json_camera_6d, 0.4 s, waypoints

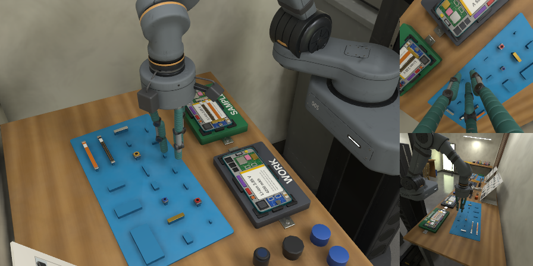R -55 29 849, 2 74 67, 45 59 -66, 27. Base. Camera 648, 0 -74 -67
{"arm": {"position": [-0.055, 0.029, 0.849], "rotation": [0.891, -0.316, 0.326, 0.454, 0.593, -0.665], "gripper": 0.027}, "base": [0.000, 0.000, 0.000]}

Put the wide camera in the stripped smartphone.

{"arm": {"position": [-0.131, 0.037, 0.868], "rotation": [0.876, -0.325, 0.357, 0.483, 0.588, -0.649], "gripper": 0.027}, "base": [0.000, 0.000, 0.000]}
